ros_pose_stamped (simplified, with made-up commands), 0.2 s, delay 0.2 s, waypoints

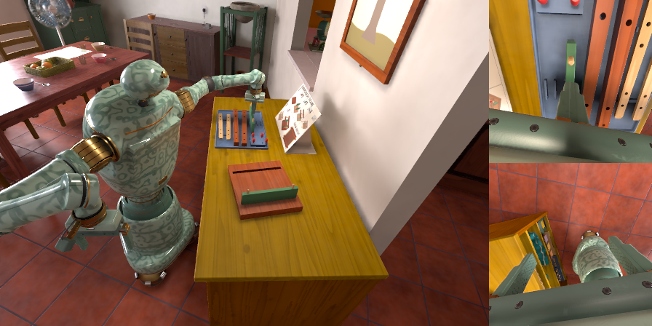R 387 -425 230, 0 0 -100, -86 -51 0, 110. L 315 648 131, -1 1 -100, -95 -32 0, 0. Base. Camera 855 -600 851, -32 70 -64, 88 46 6
right_pose: {position: {x: 0.3872, y: -0.4252, z: 0.2304}, orientation: {x: -0.869, y: 0.495, z: -0.001, w: 0.001}}
right_gripper: {position: 0.1100}
left_pose: {position: {x: 0.3154, y: 0.6478, z: 0.1310}, orientation: {x: -0.813, y: 0.582, z: 0.005, w: 0.001}}
left_gripper: {position: 0.0000}
base: {forward: 0.0000, left: 0.0000, turn_left: 0.000}

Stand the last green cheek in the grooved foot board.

right_pose: {position: {x: 0.3873, y: -0.4254, z: 0.2303}, orientation: {x: -0.869, y: 0.495, z: -0.001, w: 0.001}}
left_pose: {position: {x: 0.3062, y: 0.6651, z: 0.1509}, orientation: {x: -0.814, y: 0.581, z: 0.003, w: -0.001}}
left_gripper: {position: 0.0083}
base: {forward: 0.0002, left: -0.0003, turn_left: 0.000}
